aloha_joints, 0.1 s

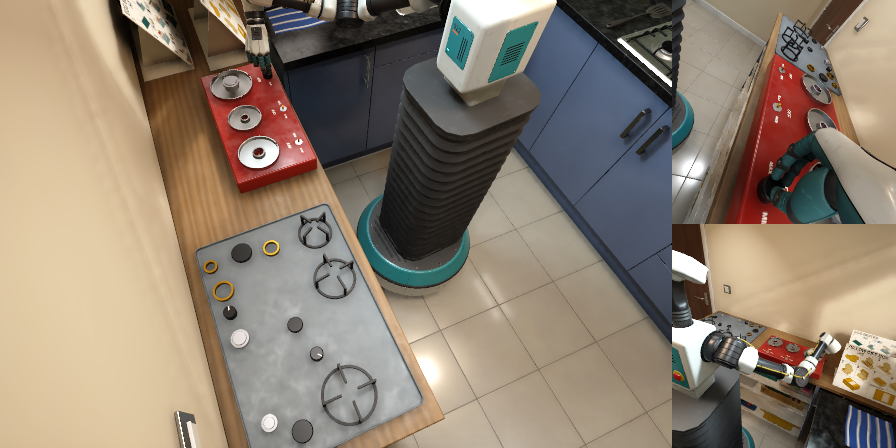R joints 35 47 71 77 -103 -73, 466 -469 1019, 0 0 -100, 36 93 0, 6, tips 15 37 123, 23 57 125, 6 58 125, -10 40 66, -21 39 59. Torso joints 442. Base. Camera 758 676 1975, -21 -44 -87, -90 44 0
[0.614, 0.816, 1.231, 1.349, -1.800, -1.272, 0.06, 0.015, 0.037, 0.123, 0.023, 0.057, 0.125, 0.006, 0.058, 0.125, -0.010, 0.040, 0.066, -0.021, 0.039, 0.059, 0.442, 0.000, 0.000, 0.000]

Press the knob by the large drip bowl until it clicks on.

[0.616, 0.814, 1.228, 1.346, -1.800, -1.274, 0.00, 0.016, 0.044, 0.121, 0.023, 0.053, 0.124, 0.006, 0.054, 0.124, -0.010, 0.040, 0.065, -0.020, 0.039, 0.060, 0.442, 0.000, 0.000, 0.000]
